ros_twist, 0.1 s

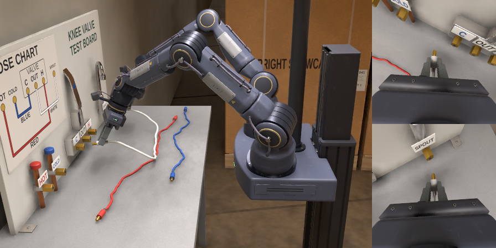R 645 -311 104, 44 -18 -88, -38 -92 0, 15. L 648 68 114, 46 18 -87, 36 -93 0, 15. Base. Camera 202 1351 701, 10 -92 -38, -99 -10 -3

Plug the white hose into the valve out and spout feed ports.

right_twist: {linear: {x: 0.013, y: -0.063, z: -0.010}, angular: {x: 0.02, y: 0.02, z: 0.66}}
right_gripper: {position: 0.000}
left_twist: {linear: {x: 0.014, y: -0.222, z: -0.032}, angular: {x: -0.01, y: 0.01, z: -0.68}}
left_gripper: {position: 0.000}
cmd_vel: {linear: {x: 0.000, y: 0.000}, angular: {z: 0.00}}
